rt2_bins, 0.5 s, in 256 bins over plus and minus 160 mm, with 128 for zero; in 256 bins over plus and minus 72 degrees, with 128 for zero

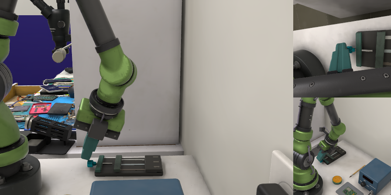R 182 -54 41, -2 47 -88, 72 -60 -34, 0. Camera -242 -609 332, 73 65 -24, 66 -75 0

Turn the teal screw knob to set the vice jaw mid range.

0 115 117 119 128 128 128 255
